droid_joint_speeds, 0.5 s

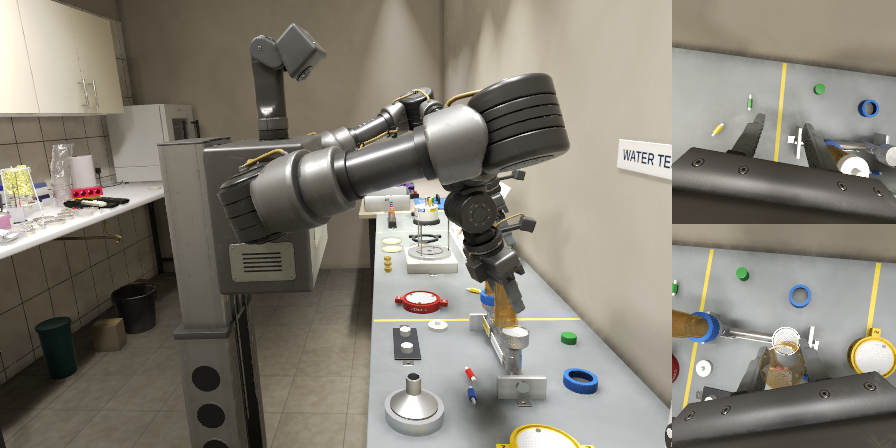R joints 108 21 -109 126 -68 -18 -6, 501 -113 179, 40 14 -91, 32 -95 0, 41. L joints 114 27 -113 109 -65 -6 -18, 587 178 223, 40 -6 -92, -16 -99 0, 52. Torso joints 710. Base. Camera 234 -935 541, -7 97 -23, 100 6 -6

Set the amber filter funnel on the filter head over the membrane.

[-0.11, -0.02, -0.02, -0.18, 0.06, -0.05, -0.17, 0.67, 0.00, 0.00, 0.00, 0.00, 0.00, 0.00, 0.00, 0.53, 0.000, 0.000, 0.000, 0.000]
